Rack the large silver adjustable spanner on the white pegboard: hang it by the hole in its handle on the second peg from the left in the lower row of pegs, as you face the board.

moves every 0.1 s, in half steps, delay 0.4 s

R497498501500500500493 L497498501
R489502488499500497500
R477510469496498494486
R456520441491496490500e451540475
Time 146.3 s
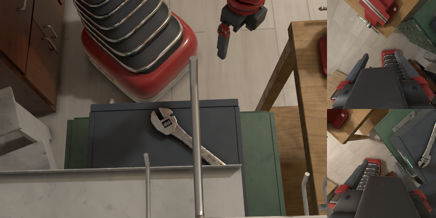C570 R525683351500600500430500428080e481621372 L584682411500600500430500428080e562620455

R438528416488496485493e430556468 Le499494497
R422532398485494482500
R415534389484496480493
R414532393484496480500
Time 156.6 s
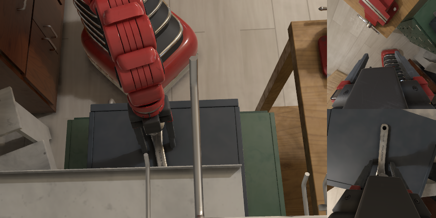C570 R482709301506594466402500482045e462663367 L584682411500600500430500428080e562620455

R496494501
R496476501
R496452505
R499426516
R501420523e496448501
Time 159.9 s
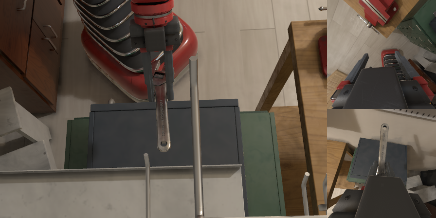C570 R487663313502574433400497494023e489648392 L584682411500600500430500428080e562620455

R494410435465502497500
R493428445472502497500
R495446458478500497500
R496464475
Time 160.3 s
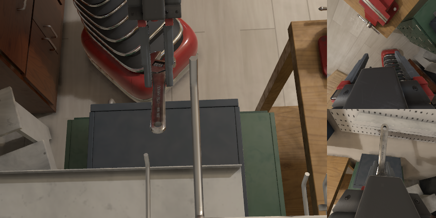C570 R487644310501558419400498498023e492643394 L584682412500600500430500428080e562620455

hold
hold
hold
hold
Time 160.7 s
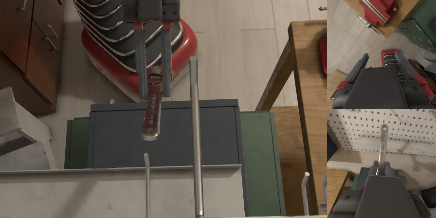C570 R487632301500545411400499500023e489642389 L584682411500600500430500428080e562620455

R497480503
R497462501
R499438497
R498424493
R501422485500498500500
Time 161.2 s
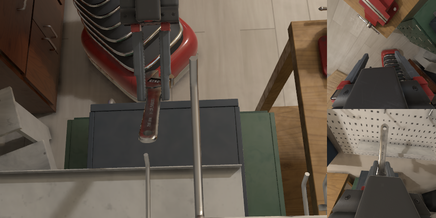C570 R487630299501542409400500499023e488642388 L584682411500600500430500428080e562620455

R499432478
R500454475504498499500
R498474474
R496492480504500499500
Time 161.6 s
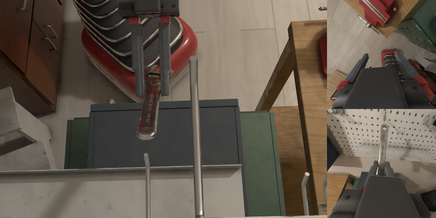C570 R487623298500543410400500500023e486637384 L584682411500600500430500428080e562620455

R498508487
R499516491
R500518494
R498520493
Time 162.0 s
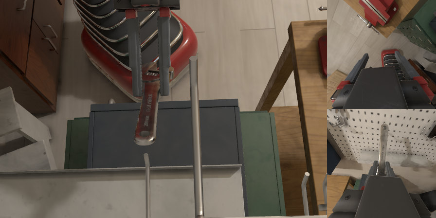C570 R487615294500544410400499499023e481628377 L584682411500600500430500428080e562620455

R498520493498500499500
R497522491496500499500
R497520489494500500500
R499520485485500499500
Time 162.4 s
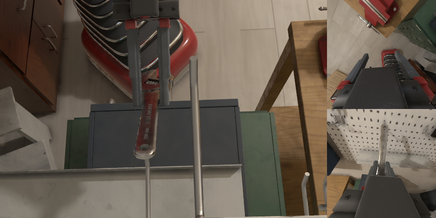C570 R487617292501545411400500499023e480629375 L584682411500600500430500428080e562620455

R500520481477500501500
R499520477468500500500
R498520476464500501500
R498518476464500501500
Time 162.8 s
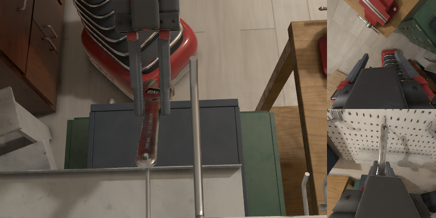C570 R487621290501544410400500499023e480633375 L584682411500600500430500428080e562620455

R498516476464500501500
R498516474465502499500
R498512474465500499500
R498510474471500499500
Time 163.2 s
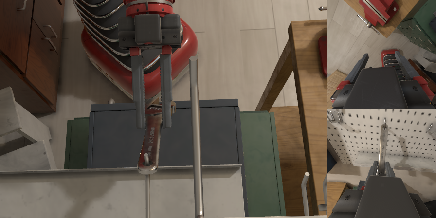C570 R487624286501531405400500499023e483644377 L584682411500600500430500428080e562620455

R498504476479500499500
R498502476485500499500
R497500478487500500500
R498502487
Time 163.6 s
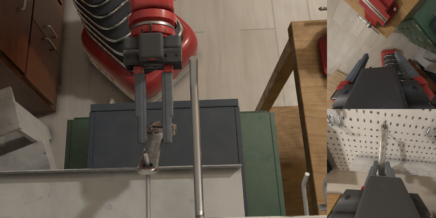C570 R487627281501513401400500499023e483658380 L584682411500600500430500428080e562620455

R497502495
hold
hold
R499498504
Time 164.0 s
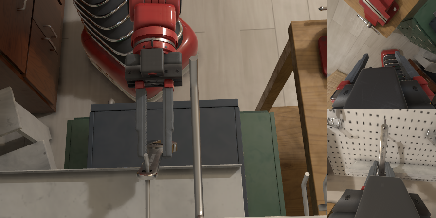C570 R487628277501503400400500499023e481664378 L584682411500600500430500428080e562620455

hold
hold
R499498504500500500527
hold
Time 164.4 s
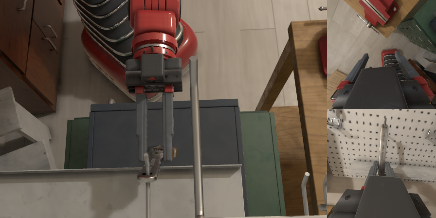C570 R487629276501500400400500499023e480666378 L584682411500600500430500428080e562620455

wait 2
R497498501
hold
R497498514
R500496538e518498534
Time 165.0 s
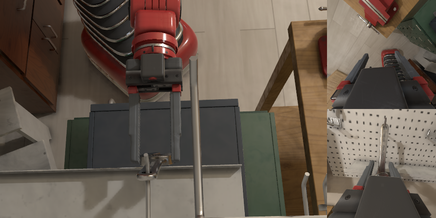C570 R487629276501500400400500499050e480666378 L584682411500600500430500428080e562620455

R501496572
R500494606
R497496623
R496500625
R495500608
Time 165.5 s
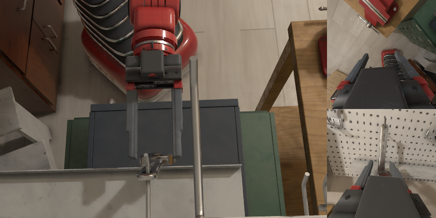C570 R487629279501500400400500499050e481666379 L584682411500600500430500428080e562620455

R495502585
R495502558
R497500533
hold
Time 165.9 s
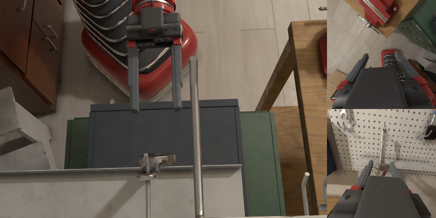C570 R487628297502500400400500498050e489666396 L584682412500600500430500428080e562620455

hold
hold
hold
hold
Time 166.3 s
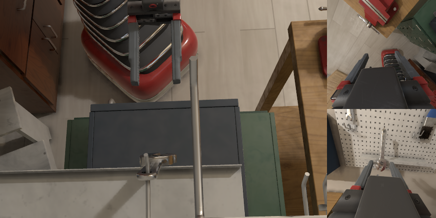C570 R487629306502500400400500498050e493666407 L584682411500600500430500428080e562620455

hold
hold
hold
hold
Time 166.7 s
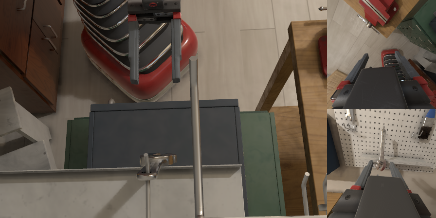C570 R487629306501500400400500499050e493666407 L584682412500600500430500428080e562620455

hold
hold
hold
hold
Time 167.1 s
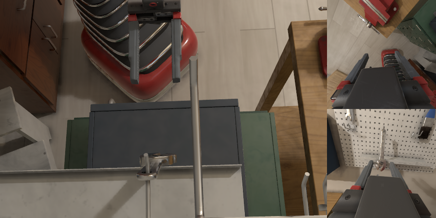C570 R487629306501500400400500499050e494666407 L584682412500600500430500428080e562620455

done
